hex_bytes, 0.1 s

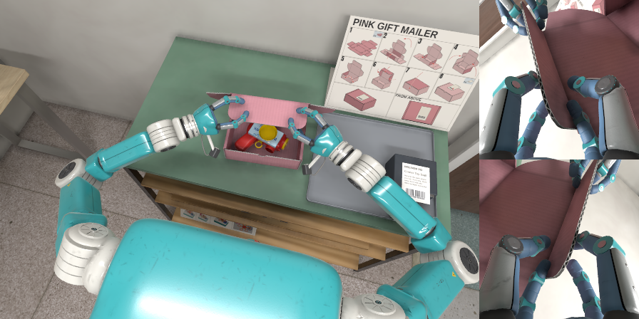R 137 664 446, -68 -3 73, 16 -98 12, 30, tips 0 -22 123, 22 0 123, 0 21 123, -22 0 123. L -10 665 478, 93 -2 38, 9 98 -17, 30, tips 0 22 123, 23 0 124, 0 -21 123, -21 0 123. Base. Camera 1723, -2 90 44, 100 2 0

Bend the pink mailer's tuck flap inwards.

7F281D80F8467D895CC2A8008008008008008008008008008008008007F67DF8127B77D56A7C2C800800800800800800800800800800800800800800800
